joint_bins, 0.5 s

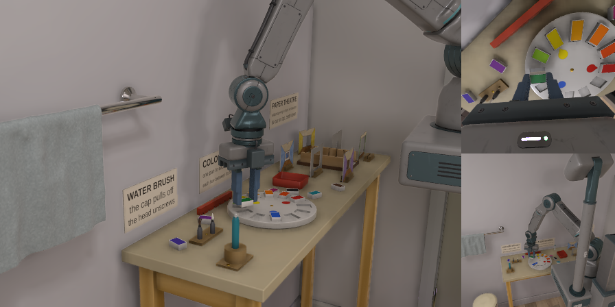R joints -34 49 2 106 -5 25 70, 468 284 48, 1 0 -100, -52 -86 0, 30. Torso joints 491. Base. Camera 32 1188 402, 45 -86 -25, -88 -47 1

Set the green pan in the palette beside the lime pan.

129 136 129 125 129 124 127 62 128 128 128 128
